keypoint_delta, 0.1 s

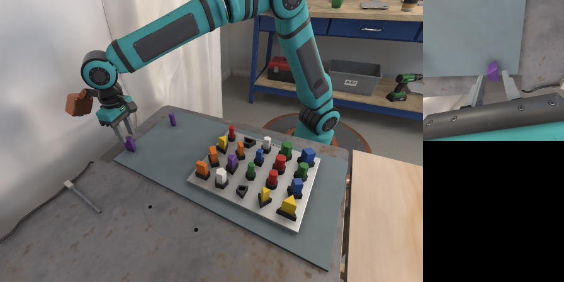R -310 435 552, -1 100 0, -34 0 -94, 34. Camera 1244, -4 65 75, 100 6 0

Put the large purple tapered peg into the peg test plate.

R499526501502500499501500499
